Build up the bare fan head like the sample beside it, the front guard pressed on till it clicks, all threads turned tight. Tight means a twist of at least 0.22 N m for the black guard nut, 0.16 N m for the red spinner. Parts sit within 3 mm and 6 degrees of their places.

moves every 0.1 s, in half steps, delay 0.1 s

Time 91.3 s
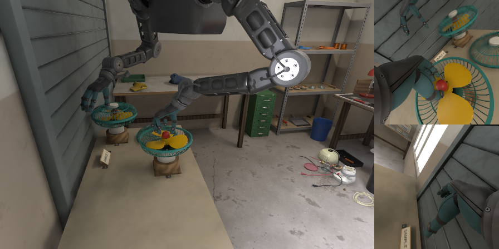C525 R407585470492596475470473408096t515488623i521606624m504606625r487607622e448533588 L479604458500600500599500490046t515484624i523421626m506425624r490458558e576528407

L477490583500514500500t500503501i500497500r500500504
L471508609500520500500t500499501r500500503e455558555
L467518623500526500500t500499500e442562559
L466522627500532500500
L468526626502534499500
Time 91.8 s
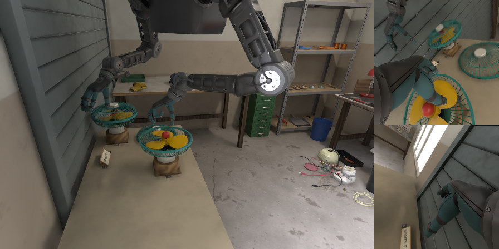C525 R407585470492596475470473408096t515488623i521606624m504606625r487607622e448533588 L473603480500600499597500476070t515496625i523410626m506411625r490460565e568539418

L466530625502536499500
L467536623502534499500
L466542621502532499500
L468548620502530499500e414524564
L468550614503526501500e416518566
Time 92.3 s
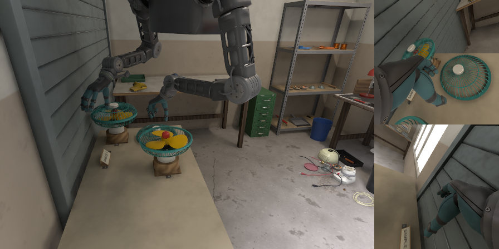C525 R407585470492596475470473408096t515488623i521606624m504606625r487607622e448533588 L465612512500600500586500449070t515496624i523410626m506411625r490460566e548550435

L473552595501516502500e431508565
L482554573500508500500e451502561
L491548543
L496538520
L499522504502500499500
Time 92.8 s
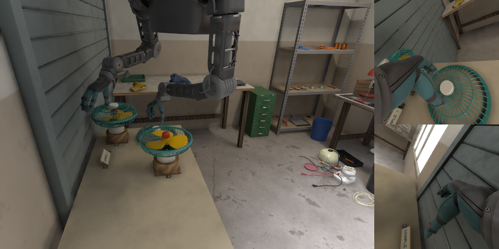C525 R407585470492596475470473408096t515488623i521606624m504606625r487607622e448533588 L459625534500600499578500437070t515496624i523410625m506411625r490460566e532552450

hold
hold
hold
hold
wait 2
L498514501t500495500i501504500m500504500
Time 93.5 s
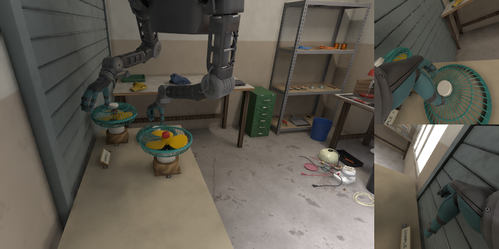C525 R407585470492596475470473408096t515488623i521606624m504606625r487607622e448533588 L459628535500600500578500437070t515496624i523410625m506411625r490460566e531552451

L496528499500498500500
L496540499t500499500i500499500m501500500
L497542499500498500500t500491500i499504500m500504499
L497536499t500499500i499500500m500501500
L498524501t500489500i500506500m500506500r500500499
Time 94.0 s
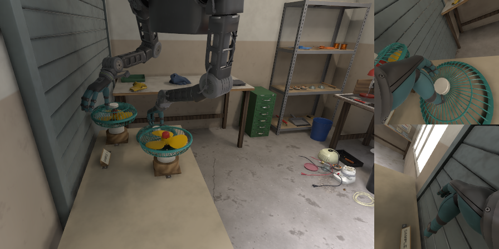C525 R407585470492596475470473408096t515488623i521606624m504606625r487607622e448533588 L458635535500600500579500438063t515491624i524413626m506414625r490460566e529552454

L500512500t500503500i501500500m500499500r500500501
Lm500499500
Li500499500r500500501
hold
hold
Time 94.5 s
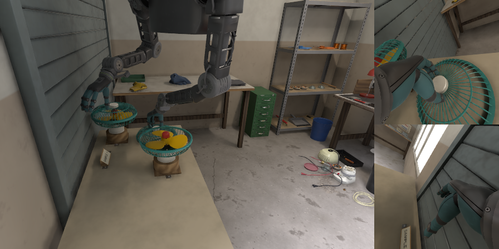C525 R407585470492596475470473408096t515488623i521606624m504606625r487607622e448533588 L458638535500600500579500438060t515491624i524415626m506415625r490460566e528552455

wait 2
L500502500t500487500i500511500m500512500
hold
Lt500488500i500512500m500512500
Lt501494499i500503499m500502499r500500499
Lt502475494i499511498m500509497r500500497
Lt504458485i498519495m499517493
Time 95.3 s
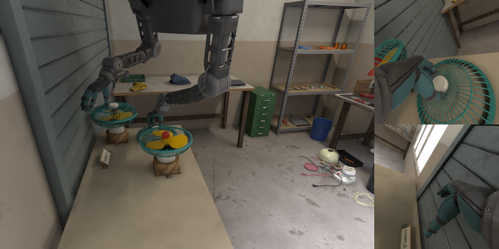C525 R407585470492596475470473408096t515488623i521606624m504606625r487607622e448533588 L458638535500600500579500438044t515483625i524424626m506425625r490460566e528552455

L500490500t504455482i497523494m499520492r500500497
L502472499t505454481i497527492m499524491r500500497
L507446496r500500497
L515418489r500500497
L521400480r500499497
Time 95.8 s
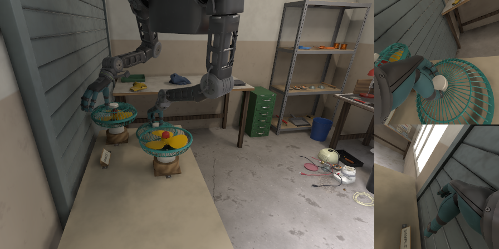C525 R407585470492596475470473408096t515488623i521606624m504606625r487607622e448533588 L459631534500600500579500438041t515481624i524424625m505425625r490460561e531552453

L525392473e539500453
L525390467i497526493r500499498e537498452
L524392458e535496453
L524400446t505455481m500522492r500499498e534494449
L524410431
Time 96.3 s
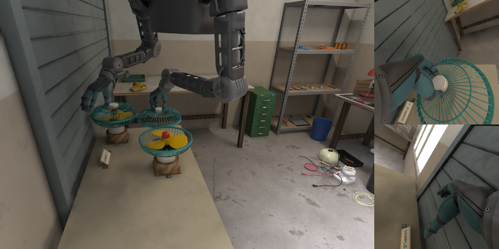C525 R407585470492596475470473408096t515488623i521606624m504606625r487607622e448533588 L465603526500600500579500438041t515481624i524424625m505426625r490459557e541552442

L522426415
L522442402
L521460392
L520476388
L521490386t505456482m501522492r500499499
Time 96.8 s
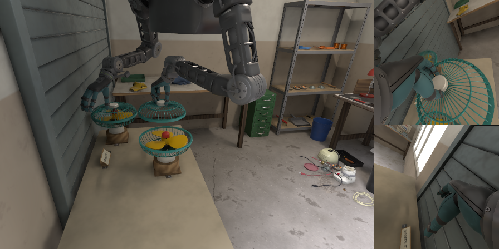C525 R407585470492596474470473408096t515488623i521606624m504606625r487607622e448533588 L471587502500600500579500438041t515481624i524424625m505426625r490458556e551547423

L523500385
L522508383
L523514385
L521518392t505457483i496525494m499521493
L520520407
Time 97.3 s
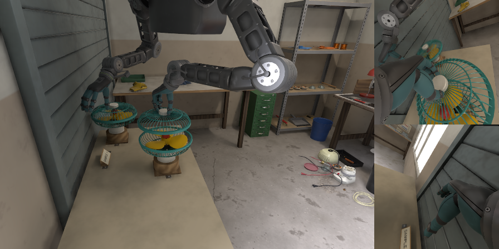C525 R407585470492596474470473408096t515488623i521606624m504606625r487607622e448533588 L477589472500600500579500438041t515481624i525424625m507425625r490457555e562532399

L512520429500498500500t505458484i496524494
L510520453t504459485
L504514475t504460485m500520493
Li498524494
hold
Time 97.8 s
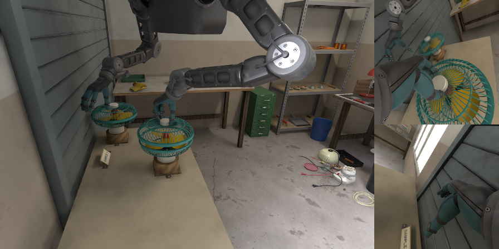C525 R407585470492596475470473408096t515488623i521606624m504606625r487607622e448533588 L480593458500600500579500439041t515481624i524424626m506425625r490457555e566520389

hold
L500500500
hold
hold
Lt504461486i496523494
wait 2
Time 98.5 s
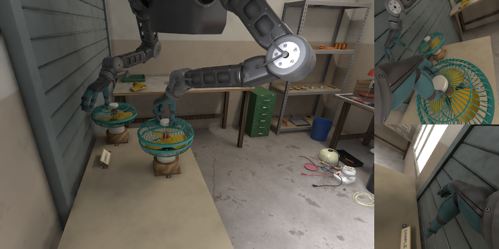C525 R407585470492596475470473408096t515488623i521606624m504606625r487607622e448533588 L480593458500600500579500439041t515481624i524424626m507425625r490457555e566520389

L500512500
L499524503t505460485
L499532503
L500530500
L502524499
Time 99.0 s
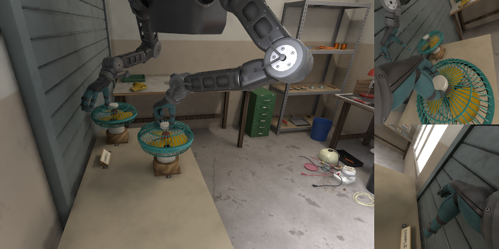C525 R407585470492596475470473408096t515488623i521606624m504606625r487607622e448533588 L479598459500600500579500439041t515481624i524424626m506425625r490457555e566521390

L500518500t504459484i497524493
L503518501
L502524499t505456483i498524494m499520493
L504526499t505454481i498525493m499522492
L504528499t505453480e491506499
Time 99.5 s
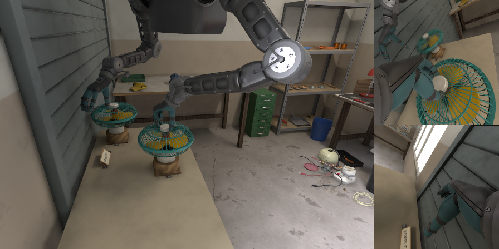C525 R407585469492596475470473408096t515488623i521606624m504606625r487607622e448533588 L479600458500600501579501439041t515482624i524425625m506427625r490457555e565522391

L504528501
hold
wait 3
L504520499
L504510499
L504504499
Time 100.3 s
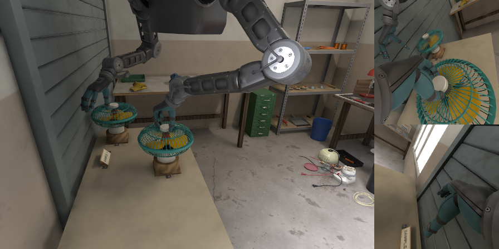C525 R407585469492596474470473408096t515488623i521606624m504606625r487607622e448533588 L479600459500600501579501439041t515483624i524426625m505427625r490457555e564522390

L504500499
L504498499
L503496501
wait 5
L502500499t502475494i498513497m500512496
Lt501500500i500501500m500501500
L502496499t500502500i500498500m500498500
